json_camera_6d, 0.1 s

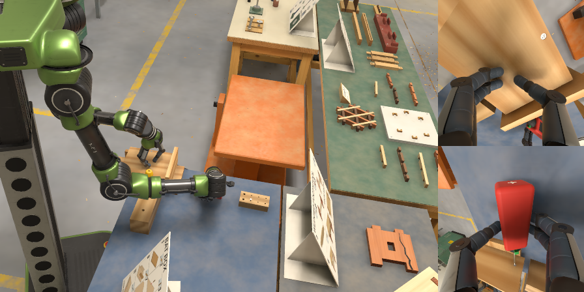R -46 177 1784, -20 45 87, -13 87 -48, 35, tips 0 -22 142, 12 30 148, -12 30 148. L -276 63 1819, -10 77 63, 78 -33 53, 16, tips 0 13 141, 12 -20 143, -12 -20 143. Base. Camera 2108, 9 -76 -64
{"right": {"position": [-0.046, 0.177, 1.784], "rotation": [0.972, 0.204, 0.114, -0.125, 0.868, -0.481], "gripper": 0.035, "thumb": [0.000, -0.022, 0.142], "index": [0.012, 0.030, 0.148], "middle": [-0.012, 0.030, 0.148]}, "left": {"position": [-0.276, 0.063, 1.819], "rotation": [-0.617, -0.546, 0.567, 0.780, -0.332, 0.530], "gripper": 0.016, "thumb": [0.000, 0.013, 0.141], "index": [0.012, -0.020, 0.143], "middle": [-0.012, -0.020, 0.143]}, "base": [0.000, 0.000, 0.000]}

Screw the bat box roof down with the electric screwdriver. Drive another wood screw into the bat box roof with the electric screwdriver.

{"right": {"position": [-0.056, 0.178, 1.787], "rotation": [0.968, 0.214, 0.130, -0.123, 0.858, -0.499], "gripper": 0.020, "thumb": [0.000, 0.007, 0.128], "index": [0.012, -0.001, 0.136], "middle": [-0.012, -0.001, 0.136]}, "left": {"position": [-0.277, 0.077, 1.833], "rotation": [-0.623, -0.545, 0.562, 0.777, -0.345, 0.527], "gripper": 0.032, "thumb": [0.000, 0.025, 0.145], "index": [0.012, -0.024, 0.146], "middle": [-0.012, -0.023, 0.147]}, "base": [0.000, 0.000, 0.000]}
